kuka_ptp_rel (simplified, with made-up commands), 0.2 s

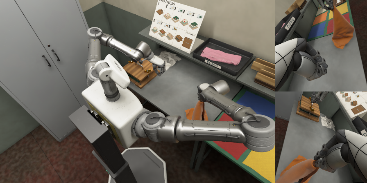R joints 91 83 -102 135 83 -29 10, 520 -209 1058, 0 0 -100, 46 89 0, 0, tips 17 41 135, 27 52 135, 5 51 134, -11 46 60. L joints 75 75 -82 136 70 -42 27, 520 145 1057, -1 0 -100, -50 86 1, 0, tips 18 -45 134, 25 -55 135, 7 -53 135, -11 -45 65. Torso joints 787. Base. Camera -182 -551 2050, 37 53 -76, 71 -69 -14

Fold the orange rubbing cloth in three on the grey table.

; hold
